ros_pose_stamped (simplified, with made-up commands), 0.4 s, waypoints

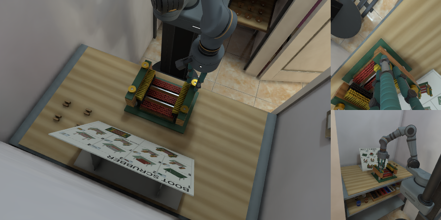R 434 192 153, 0 -2 -100, 4 100 -2, 36. Base. Camera 887 208 838, -40 -11 -91, -37 93 5
pose: {position: {x: 0.4342, y: 0.1916, z: 0.1531}, orientation: {x: -0.019, y: -1.000, z: 0.008, w: 0.001}}
gripper: {position: 0.0356}
base: {forward: 0.0000, left: 0.0000, turn_left: 0.000}

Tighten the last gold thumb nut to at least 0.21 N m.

pose: {position: {x: 0.4341, y: 0.1914, z: 0.1533}, orientation: {x: -0.024, y: -1.000, z: 0.007, w: 0.001}}
gripper: {position: 0.0199}
base: {forward: 0.0000, left: -0.0001, turn_left: 0.000}
